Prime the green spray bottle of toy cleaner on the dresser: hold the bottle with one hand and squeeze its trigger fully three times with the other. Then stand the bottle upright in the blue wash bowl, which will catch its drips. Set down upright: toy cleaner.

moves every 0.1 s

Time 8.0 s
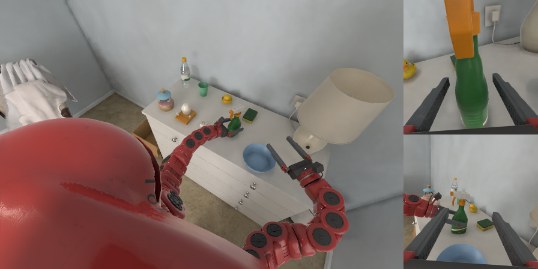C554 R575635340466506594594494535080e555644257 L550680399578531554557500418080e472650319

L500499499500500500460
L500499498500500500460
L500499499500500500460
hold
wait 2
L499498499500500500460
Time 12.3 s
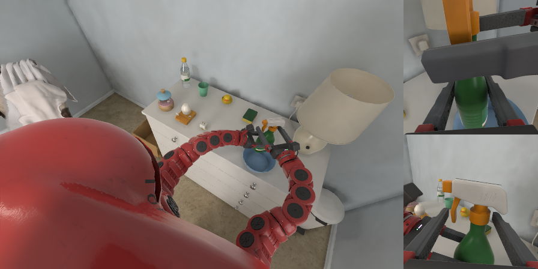C554 R569637361480505598598501520080e546646262 L579659358594531516516500401050e474641318

hold
R499499499500500500462
hold
hold
hold
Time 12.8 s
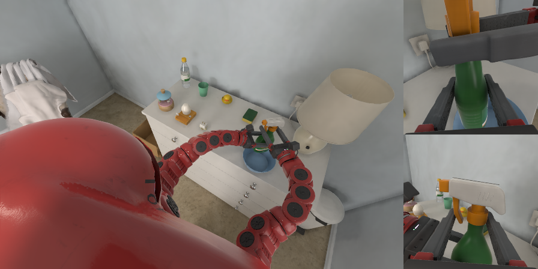C554 R570637361481505598598500519052e547646262 L579659358594531516516500401050e474641318

hold
hold
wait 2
R497499498500499501519
hold
hold
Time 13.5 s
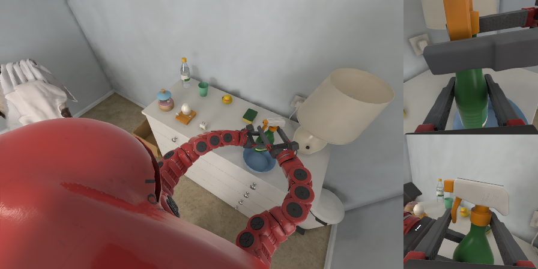C554 R569637361480505598598500520071e546646262 L579659358594531516516500401050e474641318

hold
hold
R500498499500500501471
hold
hold
R499499499500500500500
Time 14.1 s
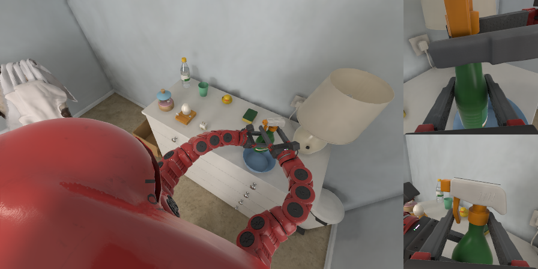C554 R570637361481505598598501519052e547646262 L579659358594531516516500401050e474641318

R496499498
hold
hold
hold
R497498498500499501520
hold
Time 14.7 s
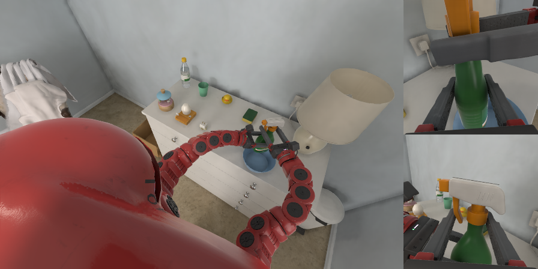C554 R569637361480505598598500520062e547646262 L579659358594531516517500401050e474641318

hold
hold
hold
R499499499500500501471
hold
hold
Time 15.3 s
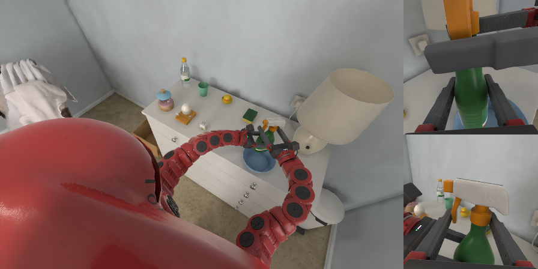C554 R570637361480505598598501520058e546646262 L579659358594531516516500401050e474641318

hold
R497499498
hold
hold
R500499499500500500500
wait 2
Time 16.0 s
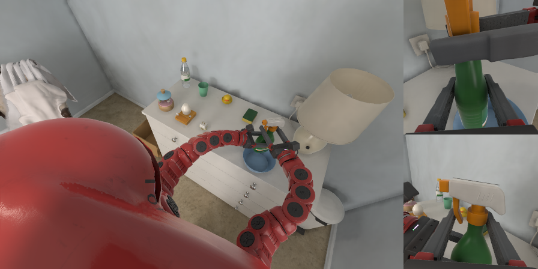C554 R570637361481505598598500519052e547646262 L579659358594531516516500401050e474641318

hold
R498498498
hold
R499499499500500500500
R500499499
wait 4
R499498498500500501529
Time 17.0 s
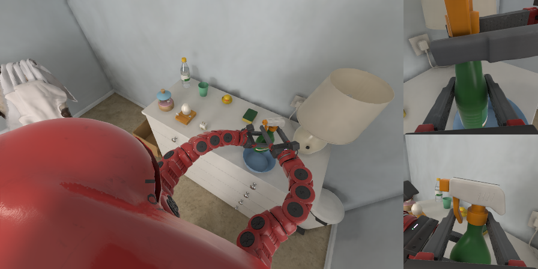C554 R571637361481505598598499519051e547646262 L579659358594532516517500401050e474640318

hold
hold
hold
R500499499
hold
R499499494500499501500
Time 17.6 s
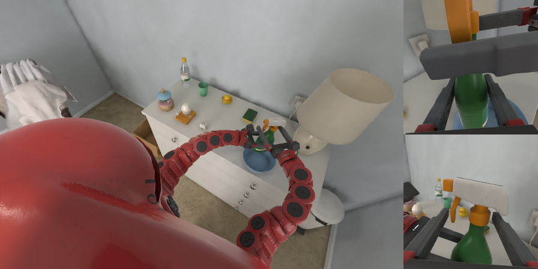C554 R570637361481505598598500519080e547646262 L579659358594531516516500401050e474641318

R499498485499498502500
R501498473
R505497461 L499498498
R510497452500501500500 L499498495500502500500
R512499447501503500500 L498497491500504500500
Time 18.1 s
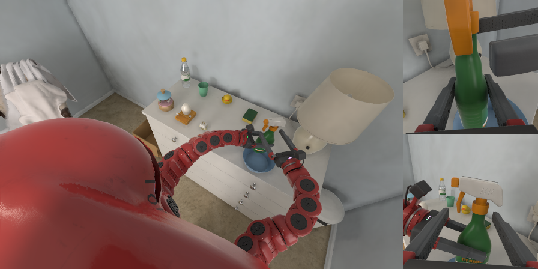C554 R571637350480506598598502520080e545646257 L579659357594531515516500401050e474641318

R513500447502504500500 L497501484500509500500
R509501452503505501500 L496508477500513500500
R504501460503504501500 L495519474500515499500
R501500471504504501500e487505484 L496528479500511499500
R499500481503503501500e490505488 L496535487500507500500
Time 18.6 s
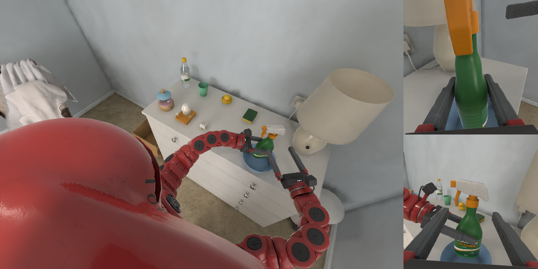C554 R575638332487503599599503513080e539648248 L578665350595531500500500400050e475646317

R499499488503502501500 L497535493
R498499491 L498530496
R499499493502501501500 L498524498
R498499494 L499517499
L499510499
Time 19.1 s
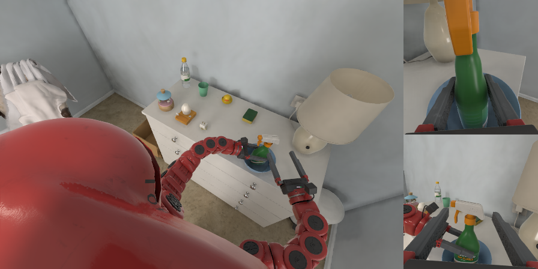C554 R574638328489500599599503511080e536649245 L577678348595531497497500400050e477652314

R499499497 L500505499
hold
L499500499
hold
hold
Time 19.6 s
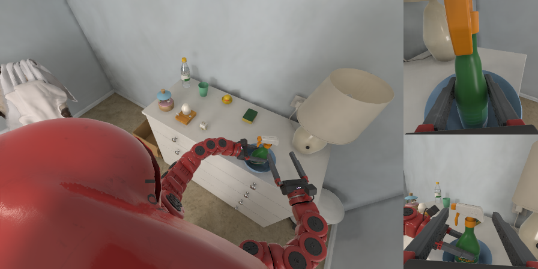C554 R574638328489499599599503511080e536649245 L578679348595531498498500400050e478653314

hold
hold
R499499499
R499499500
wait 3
L500498499500500500500
hold
hold
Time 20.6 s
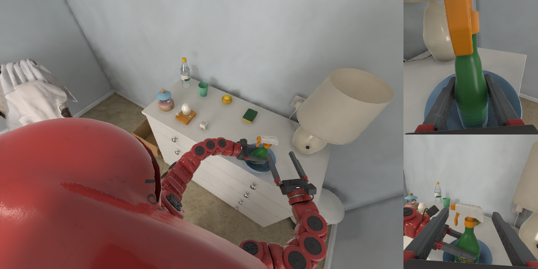C554 R574638328489499599599503511080e536649245 L577679348595530498498500400050e478653314

hold
hold
L499498499
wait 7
L500499499500500500530
hold
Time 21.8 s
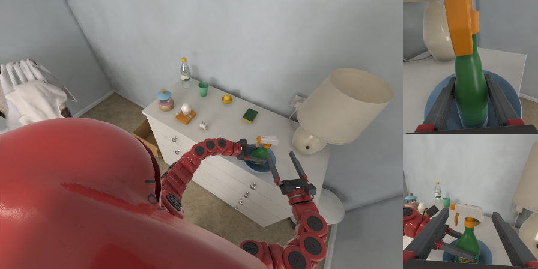C554 R574638328489499599599503511080e536649245 L577679348595530498498500400050e478653314

hold
hold
hold
hold
L496498499
L490496499
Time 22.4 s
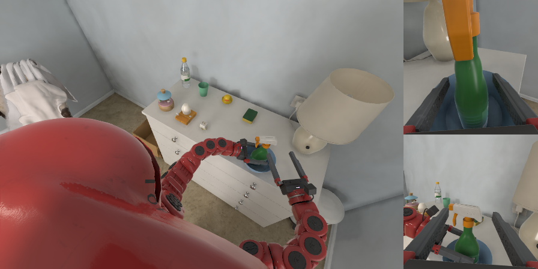C554 R574638328489499599599503511080e536649245 L577679348595530498498500400080e478653314

L481494500500500501500
L471490500
L463486499
L457484499
L457484499500501499500
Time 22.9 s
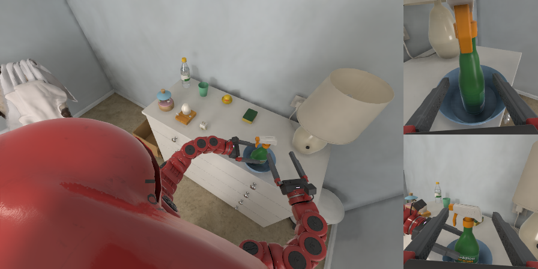C554 R574638328489499599599503511080e536649245 L566675349595532498498500400080e467651313

L461484500
L468486499
L475489499
L482492499
hold
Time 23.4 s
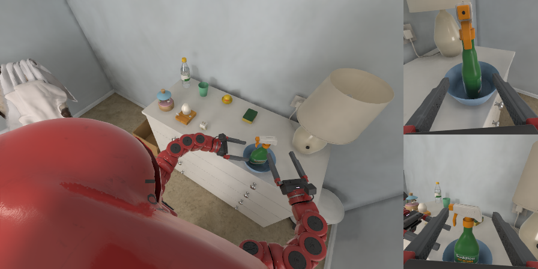C554 R574638328489499599599503511080e536649245 L553670349595531498498500400080e456648311

hold
hold
hold
hold
hold
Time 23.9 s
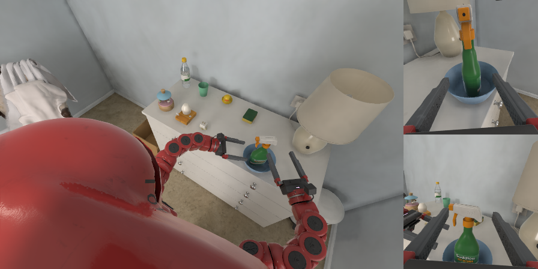C554 R574638328489499599599503511080e536649245 L552670349595531498497500400080e455648311

hold
hold
hold
hold
hold
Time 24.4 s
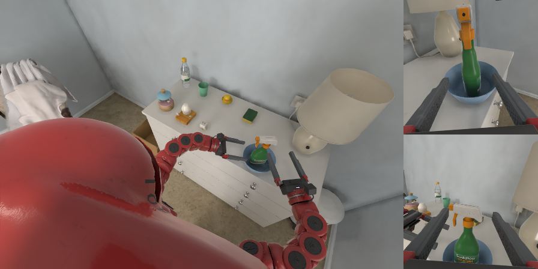C554 R574638328489499599599503511080e536649245 L552670349595531497497500400080e455648311

done
